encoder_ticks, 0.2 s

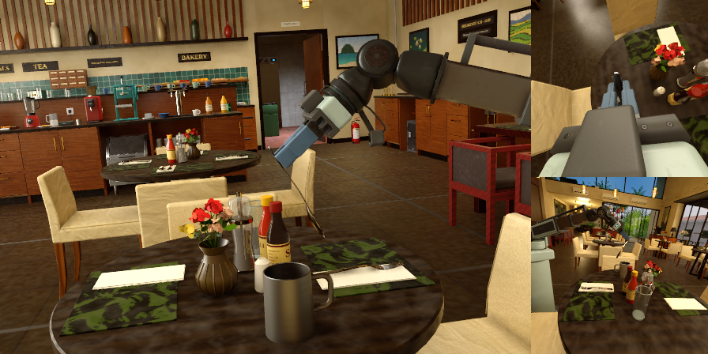R joints 76 107 110 110 23 -63 -29, 331 -792 298, 50 -57 -65, -75 -66 0, 13. Camera 1006 -337 415, -79 -58 -18, -58 81 -7
2908,3264,110,110,2308,1336,1713,13

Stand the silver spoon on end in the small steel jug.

2888,3235,99,99,2376,1489,1683,0
